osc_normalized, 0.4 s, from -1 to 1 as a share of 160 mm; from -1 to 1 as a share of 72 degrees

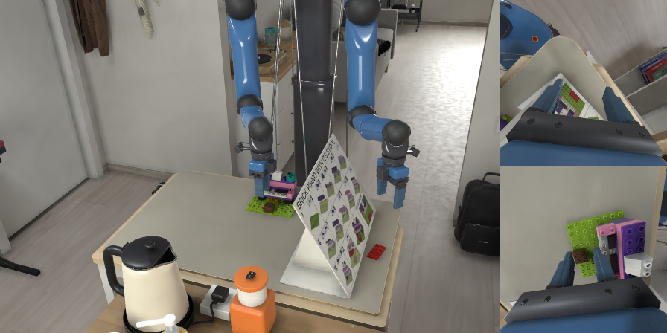R 455 -8 85, 1 -1 -100, -100 3 -1, 37. L 398 392 98, -1 0 -100, 73 68 0, 76. Base. Camera 1712 520 938, -79 -36 -49, -38 92 -6

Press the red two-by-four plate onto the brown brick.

[-0.265, -0.596, 0.070, 0.007, 0.000, -0.175, 0.20, 0.652, 0.046, 0.017, 0.001, -0.004, 0.281, 0.16, 0.000, 0.000, 0.000]
